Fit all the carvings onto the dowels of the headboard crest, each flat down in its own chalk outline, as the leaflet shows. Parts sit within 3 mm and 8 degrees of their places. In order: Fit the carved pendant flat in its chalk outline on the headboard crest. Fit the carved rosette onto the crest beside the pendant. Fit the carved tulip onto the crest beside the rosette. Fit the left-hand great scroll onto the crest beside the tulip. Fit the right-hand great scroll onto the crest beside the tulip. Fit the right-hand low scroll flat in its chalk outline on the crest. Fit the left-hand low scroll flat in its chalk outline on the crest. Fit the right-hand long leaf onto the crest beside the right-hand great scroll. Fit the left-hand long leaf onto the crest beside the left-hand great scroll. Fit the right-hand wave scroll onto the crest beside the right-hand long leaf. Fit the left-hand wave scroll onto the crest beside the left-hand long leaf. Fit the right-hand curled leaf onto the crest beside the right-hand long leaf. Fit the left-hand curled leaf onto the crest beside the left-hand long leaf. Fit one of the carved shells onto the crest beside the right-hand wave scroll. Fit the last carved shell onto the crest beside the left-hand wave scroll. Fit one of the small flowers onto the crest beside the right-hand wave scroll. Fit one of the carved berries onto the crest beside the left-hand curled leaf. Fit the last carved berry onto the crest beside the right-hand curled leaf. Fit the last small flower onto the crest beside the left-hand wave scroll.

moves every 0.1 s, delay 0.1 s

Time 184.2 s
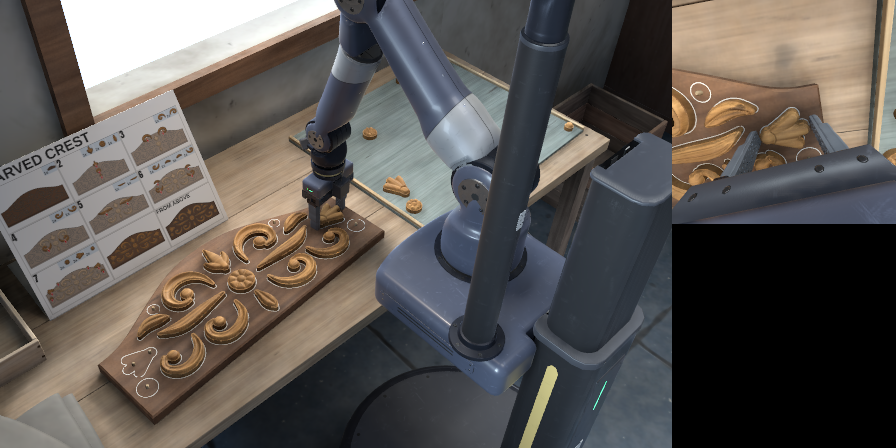C545 R497777534499600501562500578072e515637519

R504479502500498500500
R515481509500490500500
R528486518499482500500
R542492528499474500500
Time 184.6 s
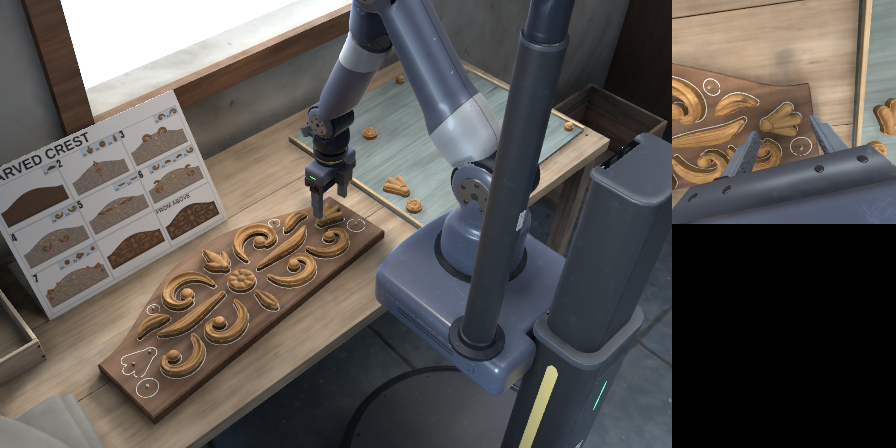C545 R501769536499600501554500584072e524629519

R550498534500468500500
R554503536500465499500
R555505537500465499500
R550508534501468499500
